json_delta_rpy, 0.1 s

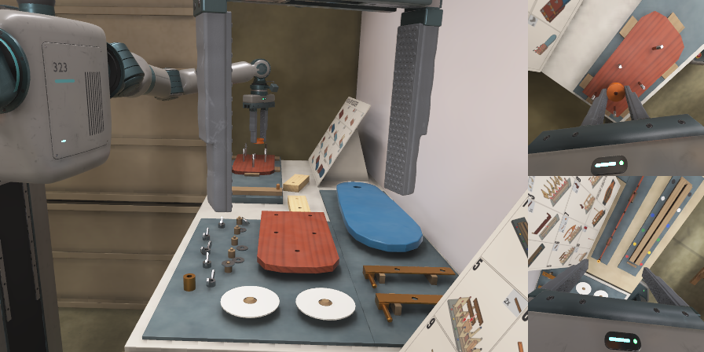R 619 -471 283, 0 0 -100, -86 -50 0, 128. L 317 821 102, -1 0 -100, -52 -85 0, 41. Base. Camera 636 -765 360, -18 95 -24, 98 19 2

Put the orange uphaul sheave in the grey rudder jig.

{"left": {"position": {"x": -1.1, "y": 0.6, "z": -9.5}, "grip": 0.24}}
